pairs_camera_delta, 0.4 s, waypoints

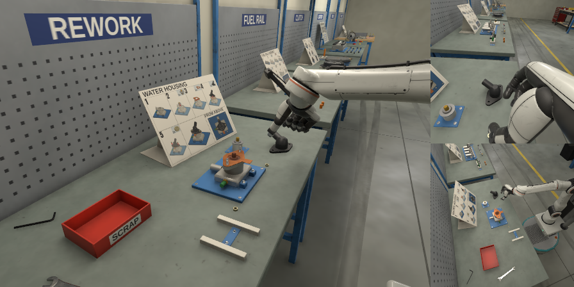R 223 -51 960, -33 61 72, 71 -34 62, 36, tips 22 24 172, 23 100 158, 9 62 106, -14 57 93, -30 55 85. Base. Camera 1396, 0 -90 -43

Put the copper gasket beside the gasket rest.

position x=-29 y=+12 z=-30 rotation rx=-6.7 ry=-1.2 rz=-8.0 grip=-16 thumb thumb_x=+2 thumb_y=+15 thumb_z=-17 index index_x=+1 index_y=-8 index_z=-2 middle middle_x=+0 middle_y=+0 middle_z=+0 ring ring_x=+0 ring_y=+0 ring_z=+0 little little_x=+0 little_y=+0 little_z=+0 | base forward=+0 left=+0 turn_left=+0.0
